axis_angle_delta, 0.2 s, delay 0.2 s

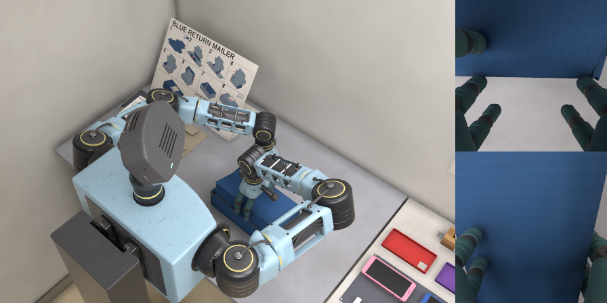R 414 -14 100, 8 0 -100, -100 4 -8, 100, tips 19 -59 132, 19 57 134, -19 57 134, -19 -59 132. L 536 44 91, 7 -1 -100, 3 100 0, 94, tips 18 56 131, 19 -54 132, -19 -43 133, -19 43 133. Base. Camera -309 -546 1410, 48 43 -77, 66 -75 0

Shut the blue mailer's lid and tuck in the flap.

right position: -0.2 0.0 -0.3; rotation: 0.06 0.99 0.09 1.2; gripper: 7.9; thumb: 0.0 1.2 0.1; index: 0.0 -1.4 0.1; middle: 0.0 -1.5 0.1; ring: 0.0 1.8 0.2
left position: 0.0 0.0 -0.5; rotation: -0.31 -0.95 -0.04 0.3; gripper: 9.1; thumb: 0.0 -0.1 0.0; index: 0.0 0.1 0.0; middle: 0.0 -1.1 -0.1; ring: 0.0 1.0 -0.1
base: 0.0 0.0 0.0
